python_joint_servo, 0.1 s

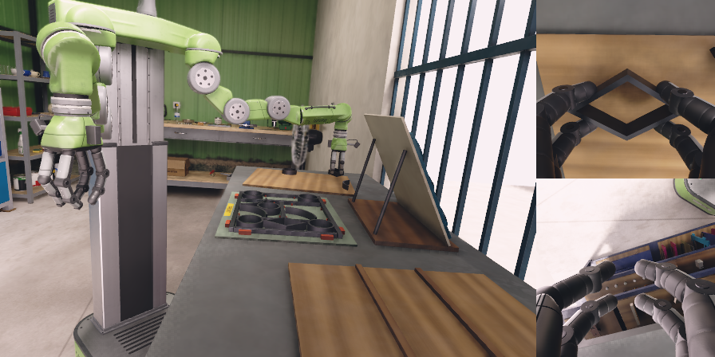R joints 23 8 89 17 117 152 -24, 522 -382 126, 0 0 -100, -47 88 0, 17, tips 18 -16 147, 18 17 147, -18 16 146, -18 -16 146. L joints 61 48 37 10 39 -117 103, 373 730 49, 0 0 -100, 58 -82 0, 53, tips 21 35 146, 18 -34 146, -18 -34 146, -18 36 146. Torso joints 671. Base. Camera 1175 -576 314, -67 71 -21, 72 69 7
right.servo_j([0.402, 0.134, 1.557, 0.301, 2.037, 2.650, -0.422])
right.gripper.move(0.017)
right.move_thumb(0.018, -0.016, 0.147)
right.move_index(0.018, 0.017, 0.147)
right.move_middle(-0.018, 0.016, 0.146)
right.move_ring(-0.018, -0.016, 0.146)
left.servo_j([1.070, 0.846, 0.650, 0.174, 0.687, -2.044, 1.804])
left.gripper.move(0.053)
left.move_thumb(0.021, 0.035, 0.146)
left.move_index(0.018, -0.034, 0.146)
left.move_middle(-0.018, -0.034, 0.146)
left.move_ring(-0.018, 0.036, 0.146)
torso.move(0.671)
base.move(0.000, 0.000, 0.000)

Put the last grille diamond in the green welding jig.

right.servo_j([0.403, 0.135, 1.556, 0.301, 2.039, 2.650, -0.422])
right.move_middle(-0.018, 0.016, 0.147)
right.move_ring(-0.018, -0.017, 0.147)
left.servo_j([1.039, 0.696, 0.905, 0.144, 0.764, -2.164, 1.820])
left.gripper.move(0.038)
left.move_thumb(0.019, 0.013, 0.140)
left.move_index(0.019, -0.003, 0.136)
left.move_middle(-0.017, -0.003, 0.136)
left.move_ring(-0.018, 0.003, 0.136)
